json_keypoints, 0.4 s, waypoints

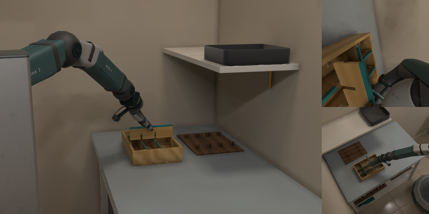R 603 -595 912, -8 -62 -78, 99 -11 -2, 0, tips 15 39 125, 23 54 125, 7 54 125. Base. Camera -867 -62 1350, 91 -36 -22, -37 -93 0
{"arm": {"points": [612.9, -520.8, 1005.9, 593.4, -594.2, 912.4, 613.3, -596.4, 912.1], "thumb": [14.9, 39.3, 124.6], "index": [23.2, 54.3, 124.7], "middle": [7.3, 53.9, 124.9]}, "base": [0.0, 0.0, 0.000]}

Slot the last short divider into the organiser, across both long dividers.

{"arm": {"points": [615.5, -526.0, 996.0, 594.9, -596.4, 900.5, 614.7, -598.9, 900.2], "thumb": [15.6, 55.2, 118.8], "index": [21.3, 46.4, 121.3], "middle": [5.7, 45.6, 120.8]}, "base": [0.0, 0.0, -0.001]}
